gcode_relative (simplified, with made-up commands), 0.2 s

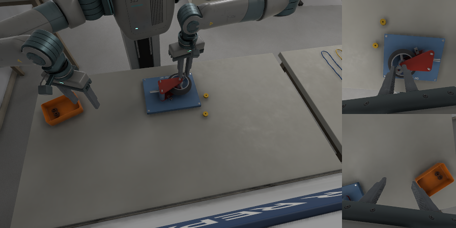R 451 -373 929, 1 0 -100, -59 -81 -1, 80. L 437 50 904, 0 1 -100, 1 -100 -1, 22. Base. Camera 896 -216 1508, -42 20 -88, 38 92 2

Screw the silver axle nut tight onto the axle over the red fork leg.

T2 G91 G1 X-1.3 Y-6.6 Z-5.8 A0.0 B0.1 C9.7 S0.0
